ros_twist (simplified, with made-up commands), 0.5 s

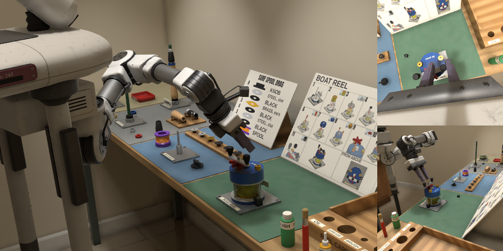R 614 -206 184, 54 -18 -82, -32 -95 0, 28. Camera -443 -1269 744, 60 74 -31, 76 -65 -8

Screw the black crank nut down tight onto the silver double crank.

twist: {linear: {x: 0.134, y: 0.121, z: -0.050}, angular: {x: 0.19, y: 0.37, z: -0.41}}
gripper: {position: 0.037}
